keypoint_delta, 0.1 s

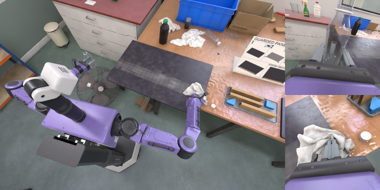R 427 968 451, 55 64 53, 69 0 -72, 3. L -468 860 769, 55 14 82, 83 0 -55, 50. Base. Camera 1823, -3 90 44, 100 4 0

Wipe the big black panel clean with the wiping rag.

R463503521484504507481504517 L501500501495501503505501497 B500500500
